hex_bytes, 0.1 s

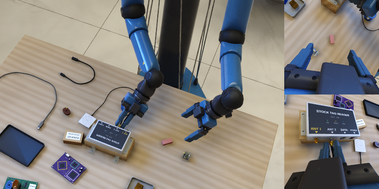R -7 1439 853, -55 64 -54, -84 -43 33, 15. L 243 1370 809, -58 82 -4, -6 1 100, 94. Base. Camera 1495, 4 82 57, 100 -5 0

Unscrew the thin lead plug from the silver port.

8077F77FA9A68029AED84800800800800800800000800800800
